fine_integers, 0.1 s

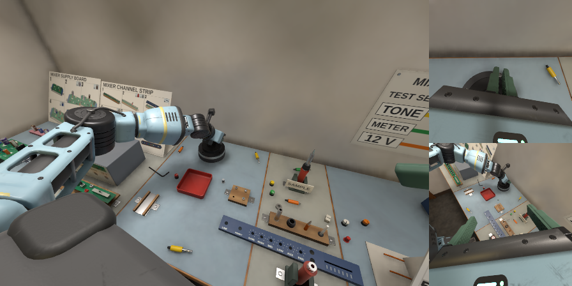R 383 -76 446, 40 69 -61, 92 -29 27, 110. L 721 338 71, 72 -6 -70, -10 -100 -1, 9. Base. Head 30 38. Camera 162 43 537, 68 39 -62, 50 -87 0
38342,-7619,44637,-19753,-16549,-11909,11000,72122,33825,7091,28635,-1457,12133,854,0,0,0,5248,6634

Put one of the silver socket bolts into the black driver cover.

38375,-7605,44619,-19754,-16548,-11907,11000,72161,33730,6990,28633,-1453,12136,5,0,13,-1,5227,6630
